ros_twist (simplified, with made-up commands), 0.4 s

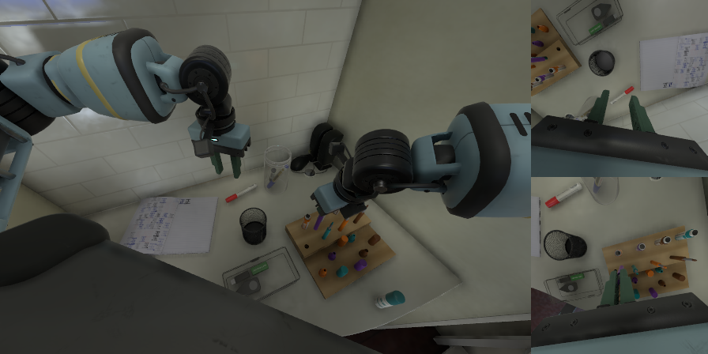R 449 -35 196, 18 17 -97, 67 -74 0, 5. L 436 208 265, -1 0 -100, -3 100 0, 36. Base. Head 19 48. Camera 183 26 572, 63 22 -74, 32 -95 0

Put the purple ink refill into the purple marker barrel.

right_twist: {linear: {x: 0.163, y: -0.040, z: 0.041}, angular: {x: 0.01, y: 0.00, z: -0.22}}
right_gripper: {position: 0.000}
left_twist: {linear: {x: -0.002, y: 0.000, z: -0.002}, angular: {x: 0.02, y: -0.02, z: 1.93}}
left_gripper: {position: 0.036}
cmd_vel: {linear: {x: 0.000, y: 0.000}, angular: {z: 0.000}}
head: {pan: 0.00, tilt: 0.00}
